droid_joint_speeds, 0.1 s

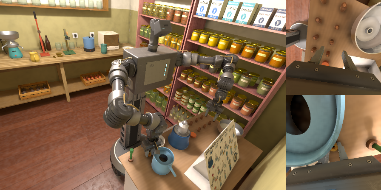R joints 88 34 -119 114 -63 -13 -5, 432 -243 878, 0 0 -100, -12 -99 0, 27. L joints 102 41 -116 112 -70 2 75, 480 294 986, 0 0 -100, 100 9 0, 58. Torso joints 813. Base. Camera 817 -680 1685, -64 54 -55, 59 80 11

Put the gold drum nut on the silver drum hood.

[0.05, 0.01, 0.02, 0.06, -0.04, 0.03, 0.05, 0.80, 0.00, 0.00, 0.00, 0.01, 0.00, 0.00, 0.01, 0.48, 0.001, 0.000, 0.000, 0.00]
